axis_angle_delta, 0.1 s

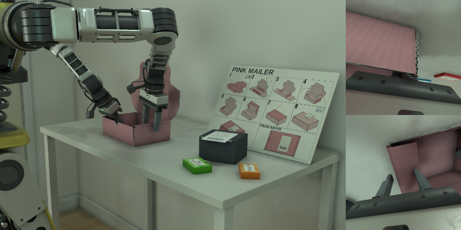R 475 -75 868, 1 18 -98, 3 98 18, 57. L 485 142 822, 55 -2 -83, 4 100 0, 9. Base. Camera -326 -1181 1172, 62 76 -19, 78 -63 0

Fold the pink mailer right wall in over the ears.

right position: 0.2 0.9 -2.2; rotation: -0.85 -0.53 -0.09 10.3; gripper: 5.1
left position: 0.0 -0.1 -1.2; rotation: -0.57 -0.79 -0.23 0.4; gripper: 0.7
base: 0.0 0.0 0.0
